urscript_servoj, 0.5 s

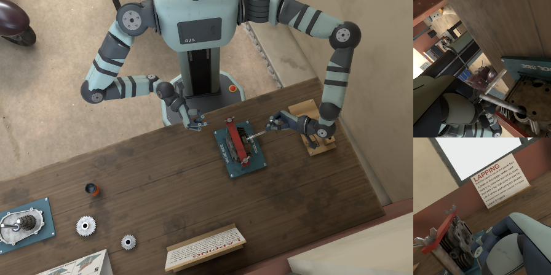R joints 49 45 57 131 -67 25 -70, 380 -14 100, 28 94 -17, 96 -29 -2, 0, tips 17 37 67, 15 40 104, 5 37 62, -8 34 55. L joints 112 50 39 86 26 -78 117, 444 196 141, 18 -94 -29, 94 8 33, 0, tips 12 -52 97, 19 -36 103, 4 -25 95, -9 -37 46. Torso joints 770. Base. Camera 834 -45 1335, -31 2 -95, 13 99 -2
servoj([0.8635, 0.7804, 1.0026, 2.2883, -1.1737, 0.4366, -1.2231]) # right
rq_move(255) # right
set_thumb([0.017, 0.037, 0.067]) # right
set_index([0.015, 0.040, 0.104]) # right
set_middle([0.005, 0.037, 0.062]) # right
set_ring([-0.008, 0.034, 0.055]) # right
servoj([1.9468, 0.8794, 0.6887, 1.5055, 0.4579, -1.3658, 2.0447]) # left
rq_move(255) # left
set_thumb([0.012, -0.052, 0.097]) # left
set_index([0.019, -0.036, 0.103]) # left
set_middle([0.004, -0.025, 0.095]) # left
set_ring([-0.009, -0.037, 0.046]) # left
set_torso([0.770])
set_base([0.000, 0.000, 0.0000])

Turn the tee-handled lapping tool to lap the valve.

servoj([0.8616, 0.7765, 1.0033, 2.2855, -1.1749, 0.4383, -1.2244]) # right
set_thumb([0.018, 0.037, 0.068]) # right
servoj([2.4062, 1.0469, 0.3225, 2.0571, 0.4088, -0.4508, 1.1948]) # left
set_thumb([0.019, -0.072, 0.082]) # left
set_index([0.014, -0.021, 0.094]) # left
set_middle([0.003, -0.023, 0.094]) # left
set_ring([-0.009, -0.036, 0.047]) # left
set_base([0.000, 0.000, 0.0004])
